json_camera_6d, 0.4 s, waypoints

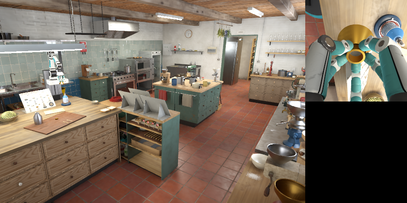R -1492 -337 3200, 1 96 29, 0 29 -96, 26, tips 0 -22 146, 20 -7 146, 12 17 146, -12 16 146, -21 -7 147. Base. Camera 975, 0 -96 -30
{"arm": {"position": [-1.492, -0.337, 3.200], "rotation": [1.000, -0.007, 0.002, 0.004, 0.294, -0.956], "gripper": 0.026, "thumb": [0.000, -0.022, 0.146], "index": [0.020, -0.007, 0.146], "middle": [0.012, 0.017, 0.146], "ring": [-0.012, 0.016, 0.146], "little": [-0.021, -0.007, 0.147]}, "base": [0.000, 0.000, 0.000]}

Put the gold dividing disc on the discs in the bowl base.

{"arm": {"position": [-1.418, -0.264, 3.102], "rotation": [1.000, -0.008, 0.001, 0.004, 0.293, -0.956], "gripper": 0.011, "thumb": [0.001, -0.010, 0.141], "index": [0.010, -0.004, 0.141], "middle": [0.006, 0.008, 0.141], "ring": [-0.003, 0.002, 0.138], "little": [-0.013, -0.005, 0.143]}, "base": [0.000, 0.000, 0.000]}
